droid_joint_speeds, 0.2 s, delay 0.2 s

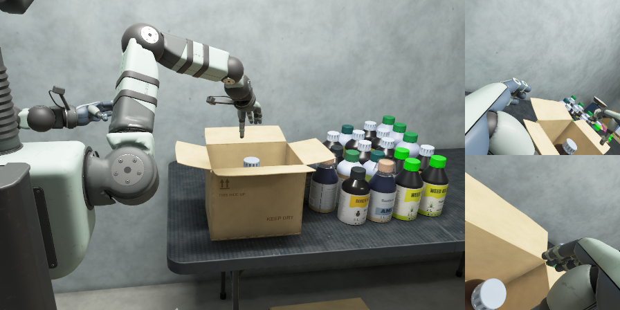R joints 142 0 -65 101 -42 0 11, 492 -522 356, 15 -9 -98, 85 -50 18, 81, tips 12 -10 103, 17 88 105, 3 89 106, -10 90 102. L joints 85 29 103 111 15 14 -2, 465 -146 422, -25 -96 -8, -97 25 1, 81, tips 13 31 89, 17 -110 90, 3 -111 91, -11 -111 88. Torso joints 713. Camera -624 -305 729, 91 -14 -38, -15 -99 1

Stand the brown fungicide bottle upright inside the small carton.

[0.08, -0.06, -0.04, 0.06, -0.03, -0.06, -0.03, 0.00, 0.000, 0.000, 0.000, 0.000, 0.000, 0.000, 0.000, 0.000, 0.000, 0.000, 0.000, 0.000, 0.00, 0.00, 0.00, 0.00, 0.00, 0.00, 0.00, 0.00, 0.000, 0.000, 0.000, 0.000, 0.000, 0.000, 0.000, 0.000, 0.000, 0.000, 0.000, 0.000, 0.000]
